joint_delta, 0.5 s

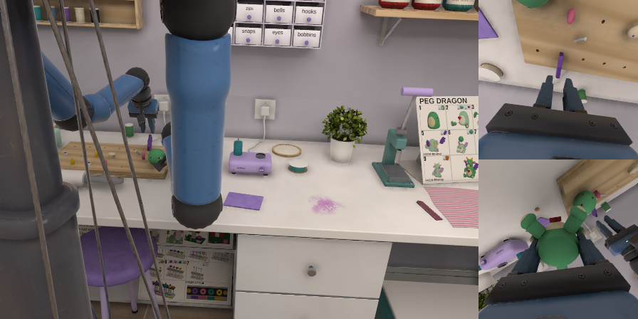R joints -30 -1 102 -13 -45 41, 560 15 116, 79 27 -55, -6 93 36, 71. L joints -3 33 66 -6 -75 15, 719 211 107, 41 9 -91, -21 98 0, 23. Torso joints 676. Base. Camera -530 -437 626, 88 21 -42, 25 -97 4

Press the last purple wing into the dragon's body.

R500499502499502500490 L500499438500562509500 B500500500
